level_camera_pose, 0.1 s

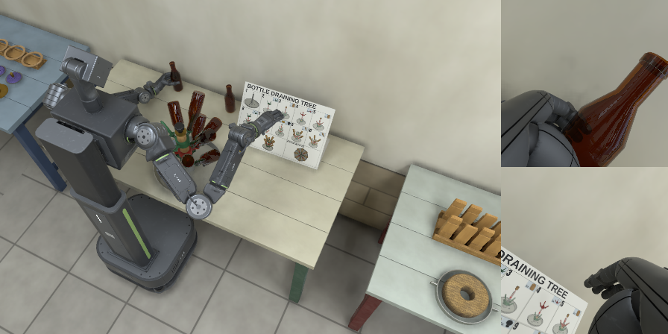R 60 1389 1103, 38 84 39, 58 -55 60, 81, tips 12 -10 103, 17 88 105, 4 89 105, -10 90 103, -24 88 86. L -393 1652 1602, 99 7 7, 7 0 -100, 39, tips 14 -14 104, 18 -65 105, 3 -65 105, -10 -67 102, -23 -67 92. Base. Camera 1727, -1 84 54, 100 1 0
R515847526538584539558445560081t500500500i500500500m500500500r500500500l500500500 L402913651599507507507500400039t500500500i500500500m500500500r500500500l500500500 B500500500

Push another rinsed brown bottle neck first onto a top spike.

Ri500501500 L401902648599509506505510401024t501466488i500520495m501511497r500506499l501501500
